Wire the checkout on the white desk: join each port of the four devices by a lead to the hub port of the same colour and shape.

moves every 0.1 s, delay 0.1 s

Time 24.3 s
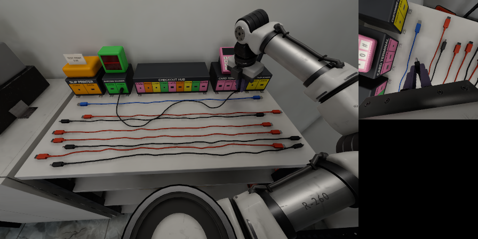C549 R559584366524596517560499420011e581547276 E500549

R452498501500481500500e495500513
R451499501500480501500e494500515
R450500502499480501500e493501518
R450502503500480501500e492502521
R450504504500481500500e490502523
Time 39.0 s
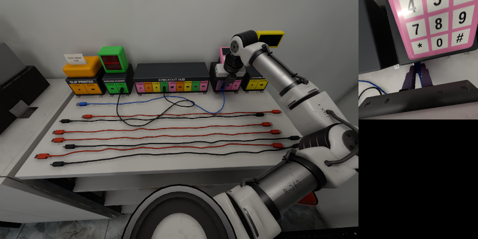C548 R551599387498595531600501505015e581564287 E500549

hold
hold
R500501506503501500500
R500501504502501500500
R500500501501501500500
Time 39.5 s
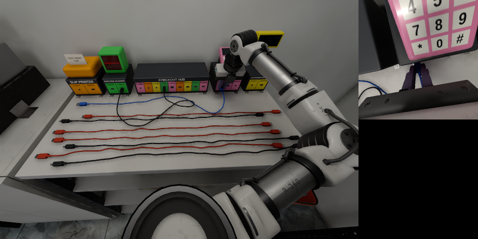C548 R551599387498595530600500505015e581564288 E500549

R500500499500500500500
R500500499499500500500
hold
R499500499
hold
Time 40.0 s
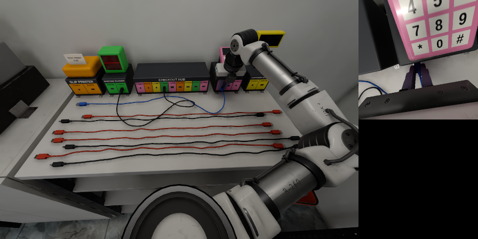C549 R551598387499596529600500504015e581563287 E500549

hold
R500500499500500500513
hold
hold
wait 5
R500491492500497500500e502493493
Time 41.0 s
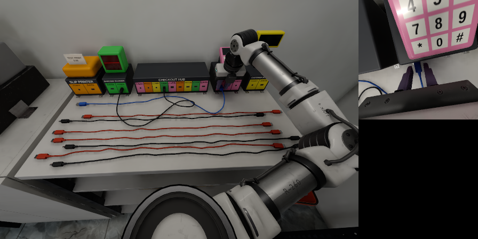C549 R551598387499596529600500504028e581564287 E500549

R497481485500493500500
R486473478500487500500
R471474477500484500500
R457483483499483500500e497492503
R447493489499485500500e494494511
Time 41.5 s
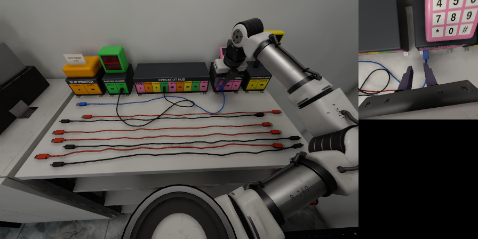C549 R544589378493595529598500522028e582560283 E500549

R442499493500485500500e491496518
R441499494500486500500e490498520
R441499494500486500500e487497524
R441499493499486500500e485497526
R441499493500485501500e483497527
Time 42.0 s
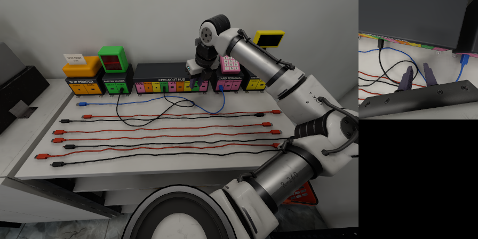C549 R512588374486596525588500548028e576557294 E500549

R442499493500485501500e481497527
R442499493500486500500e479497528
R442500493500486500500e475496530
R442499494500486500500e473495530
R442499493500486501500e471497530
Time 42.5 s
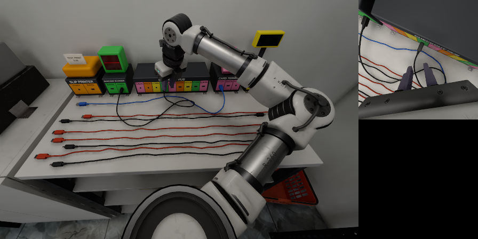C549 R483587371480596521573500568028e565555308 E500549

R442499493500486501500e468497530
R442499493500485500500e466497529
R442499493500485500500e464496527
R442499493500486500500e461497526
R442499493500486501500e458498525
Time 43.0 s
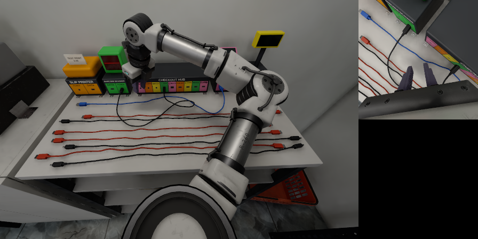C549 R456587368476596516556500583028e551554320 E500549

R442499493500486501500e456497523
R442499493500486501500
R442499493500486500500
R442500494500485500500e450501517
R442502495500485500500e448501514
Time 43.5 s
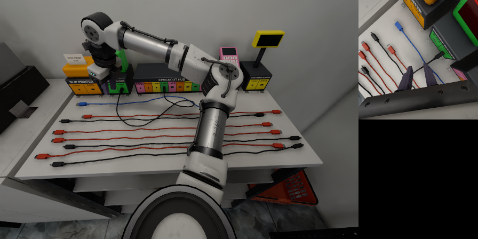C549 R424586364473596508531501595028e523553333 E500549

R444507498501484501500e448505512
R445513502501483501500e450509509
R449520507500483501500
R455523510500484500500
R467522510500487500500
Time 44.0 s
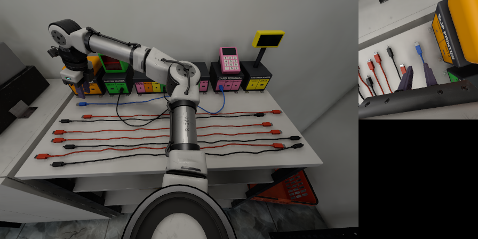C549 R398593366471596500503501600028e498558337 E500549

R478516508501490501500
R489509505
hold
hold
hold
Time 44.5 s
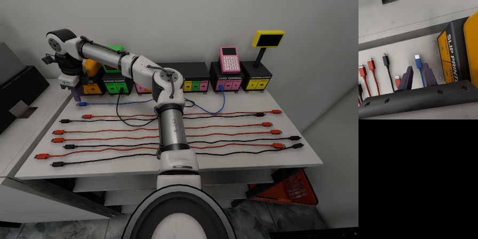C549 R392598368471596498494500600028e491561338 E500549

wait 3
R498509500
R496519501500499499500
R496523501e497508501
R498519500500500500500
R500510500
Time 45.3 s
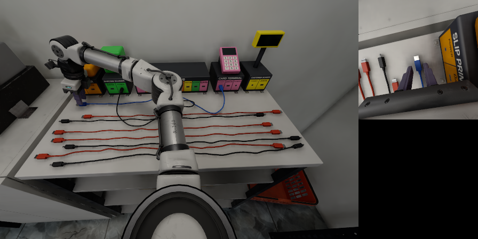C549 R391605368471596498493500600028e491564338 E500549

R501504500
hold
R500500500500500500472
hold
hold
hold
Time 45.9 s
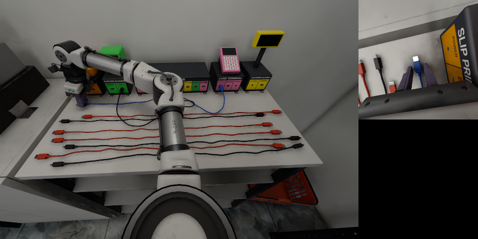C549 R391606368471596498494500600025e491565338 E500549

hold
hold
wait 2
R502488500500501500500
R505476500500503500500
R511465500500506500500
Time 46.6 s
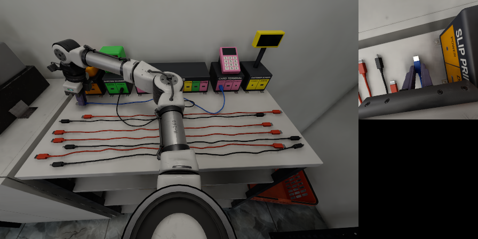C549 R392602368471596498496500600015e492563338 E500549

R517462499500510500500e514477497
R527467498500514500500e525478497
R535476498500517500500e535481496
R540485497499519500500e540487496
R540489496499519500500e540488494
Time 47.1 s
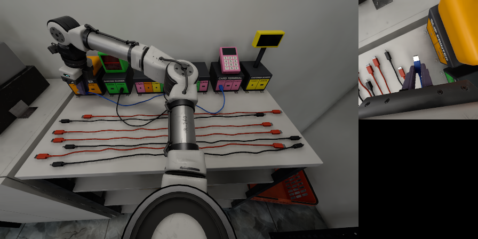C549 R405588367471596506520500598015e505554336 E500549

R541492496500520499500e540489492
R541493496500520499500e538489490
R542493497500520499500e537489489
R543494498499519500500e538491487
R543496499499519500500e537492486
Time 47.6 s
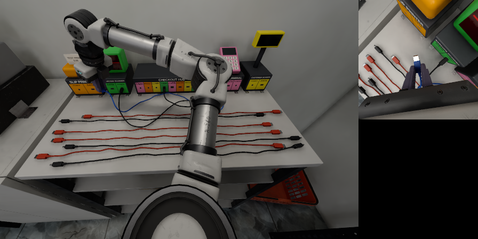C549 R424584365475596515550500587015e521550332 E500549

R543497499500520500500e535492484
R544498500500520499500e534492483
R545500501500520499500e533494482
R545501502499519500500e532495481
R545503502500519500500e532496479
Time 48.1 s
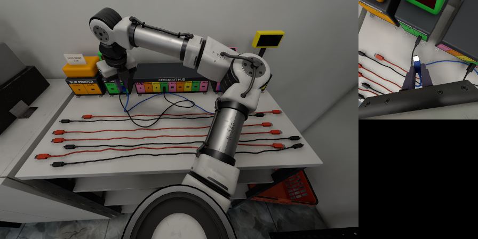C549 R448583365482596523578500562015e542545322 E500549

R546504503500520500500e531498479
R547506504500520499500e529498479
R547508505499520500500e528499478
R547510506499519500500
R546513509500519500500
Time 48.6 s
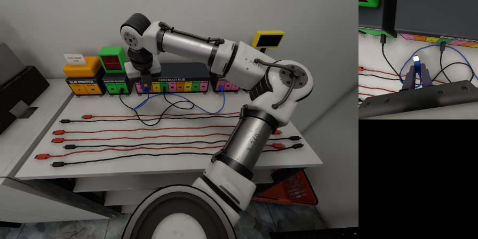C549 R469586367489596527594501535015e554545314 E500549

R545516513500518499500
R540519517500516499500e515505487
R535521519500513500500e511506491
R526519517500510500500
R518514514500507500500
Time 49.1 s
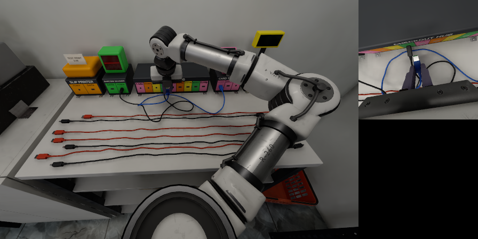C549 R490595374497596528600500509015e564548306 E500549

R509508508
hold
hold
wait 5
R499500500
hold
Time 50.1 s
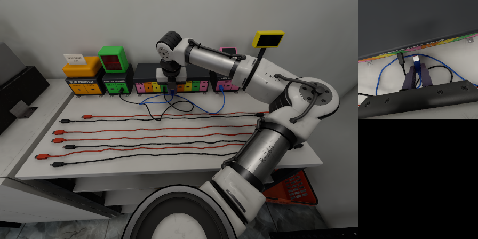C549 R493598377499596529600500504015e565550306 E500549

hold
hold
R500500505
R499501510501500500500
R499501512
R499501510
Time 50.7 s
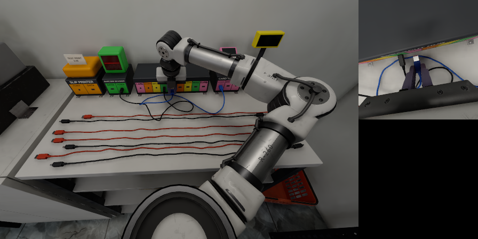C549 R493598379499596529600500504015e564550307 E500549

R500500508501500500500
R500500507
R499500507501500500500
R499500507501500500500
hold
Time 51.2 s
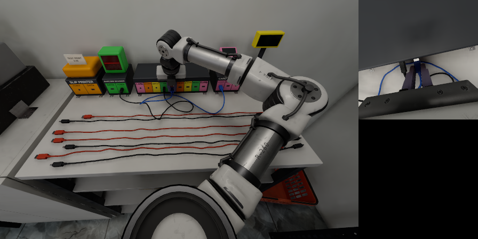C549 R493598383499595530600500504015e563551309 E500549

R500500503
hold
hold
hold
R499500503502500500500
R499500506
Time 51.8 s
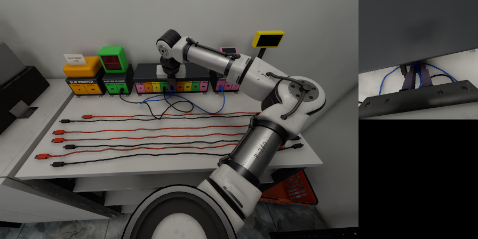C549 R492598384499595531600500504015e562551309 E500549

R499501508502500500500
R499501509503500501500
Re500498499
hold
hold
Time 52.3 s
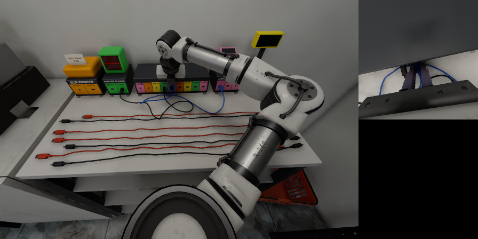C548 R492599385499595530600500504015e562551310 E500549

R499500506502500501500
R500500503501500501500
R500500500500500500500
R500500498500500500500
R499500498499500500500
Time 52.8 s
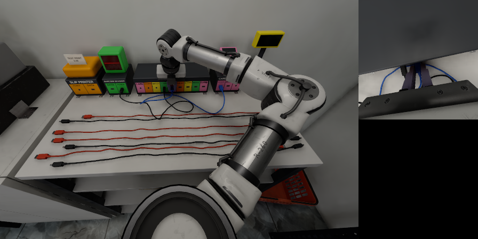C549 R493598384499595530600500504015e562550309 E500549

hold
hold
R500500498500500500513
hold
hold
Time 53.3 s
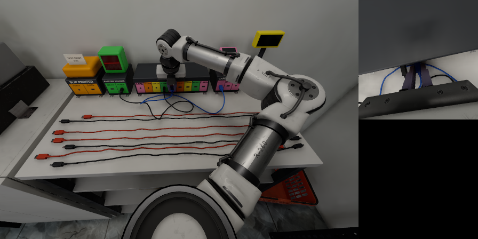C549 R492598384499595530600500504015e562550309 E500549

hold
hold
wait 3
R501490492500503500500
R504480484500508500500
R514473478500513500500e509490485
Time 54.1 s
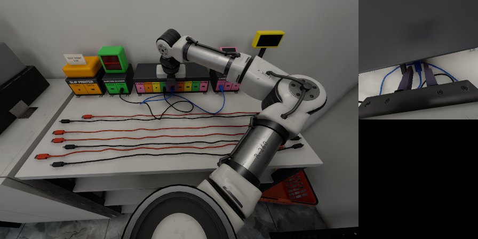C549 R493596382500596529600500501028e563548307 E500549

R527475477499518500500e514497482
R543483481499520500500
R554492486500521500500
R560498490500521500500e523500467
R560499491500521500500e520498467
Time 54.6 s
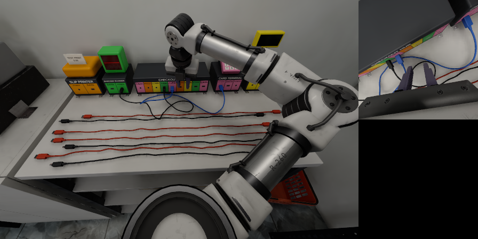C549 R508587373508596528596500474028e570547298 E500549

R560499491500521500500e517498468
R559499490500521500500e515499469
R560499490500521500500e513500471
R559499490499521499500e511499473
R559499490499521499500e509499475
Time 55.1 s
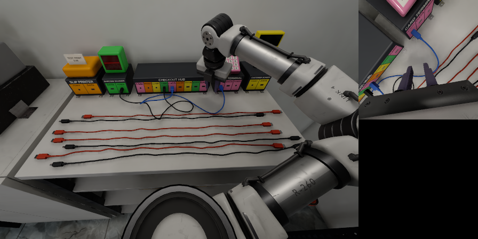C549 R541587368518596523578500438028e580547279 E500549

R559499490500521499500e507499477
R559499490500521500500e507500478
R559499490500521500500e505499481
R559499490500521500500e504500484
R558501489500521499500e503501487
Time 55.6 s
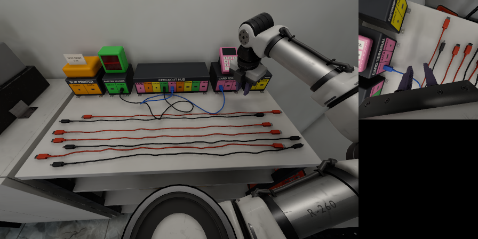C549 R571586363525596514551500414028e583547269 E500549

R556506489500521499500e504504489
R553512489500521500500e504505492
R551519489500521500500e504508494
R546522490500519500500e504510496
R535521492500515499500
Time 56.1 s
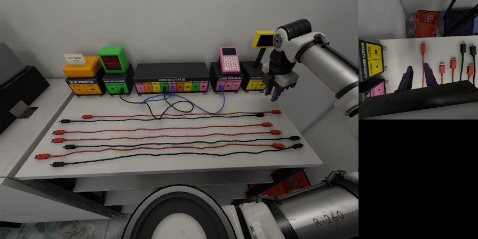C549 R596590357528596505520499402028e585549266 E500549

R523517494500511499500
R511510497
R504504499
hold
R500500500500500500500
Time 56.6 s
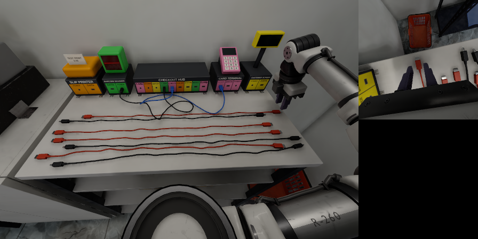C549 R606598355530596500504499400028e586553265 E500549

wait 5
R500510501
R499519501
R499524501
R500519500
R500511500
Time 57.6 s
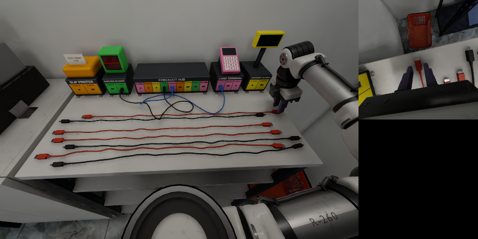C549 R606603355530596500504499400028e587556265 E500549

Re500499499
hold
R500499500500501500472
hold
hold
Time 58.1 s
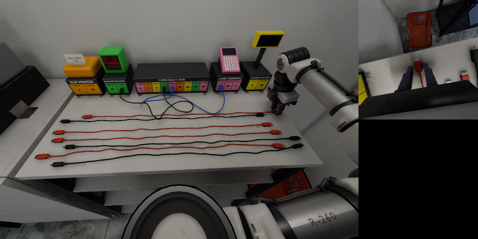C549 R606606355530596500503499400028e587557265 E500549

hold
hold
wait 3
R497489500500497500500
R493478500500494500500
R488470501500489500500
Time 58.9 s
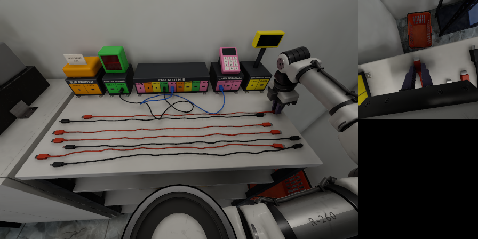C549 R605604355530596501505499400016e586556265 E500549

R485472502500485500500e497486495
R484479504500482500500e498490494
R484488504500481500500e499495494
R484493504500480500500
R484494504500480500500
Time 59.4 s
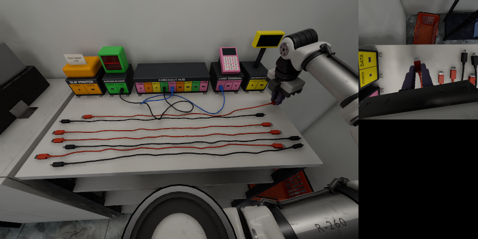C549 R599593357528596508529499404016e586552263 E500549

R483494505500480501500
R483495506500480501500
R482496506500480500500e501501498
R482497507500480500500e501502499
R482498507500481500500e501503500
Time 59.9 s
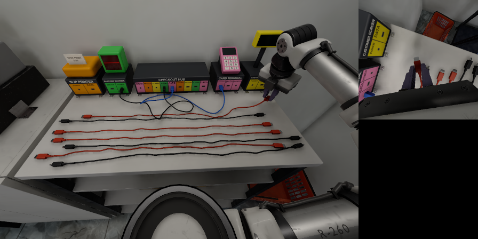C549 R589591359523596518563500423016e586553261 E500549

R481499509500481500500e501506503
R481500510500480500500e500504505
R481500510500480500500
R480501511500480500500
R479502512500480500500
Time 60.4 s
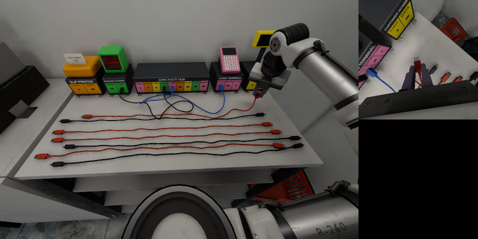C549 R580590364515596525586500448016e587555263 E500549

R479503513500480500500
R480504514500481500500
R479505515500481500500e499507513
R479507517500481500500e498506515
R479510520500482501500e497507518
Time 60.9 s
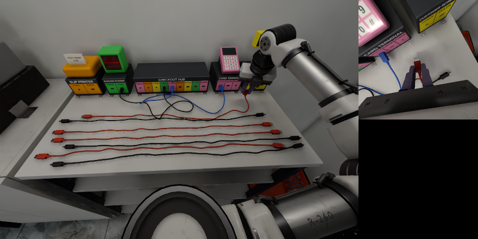C549 R570592371506596529598500480016e586559270 E500549

R481512522500484501500
R484512521500487500500
R488510517500491500500
R493506510500495500500
hold
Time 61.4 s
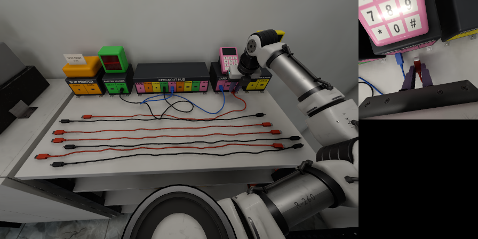C549 R562597380499596529600500503016e584563278 E500549

hold
hold
hold
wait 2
R499500506501500500500
R498500512
